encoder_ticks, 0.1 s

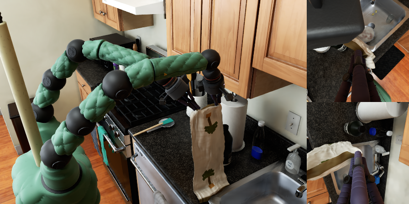R joints 5 34 -3 59 -6 68 -128, 699 -303 437, 36 19 -91, 79 46 41, 6. L joints -45 43 5 70 -28 36 41, 597 -296 434, 53 -42 -74, -37 -90 24, 3. Torso joints 371. Camera -7 -1103 1027, 39 78 -49, 88 -48 -5
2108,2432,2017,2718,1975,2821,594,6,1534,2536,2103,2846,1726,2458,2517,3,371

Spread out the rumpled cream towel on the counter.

2059,2438,2054,2762,1913,2778,675,7,1575,2481,2143,2934,1695,2415,2518,0,371
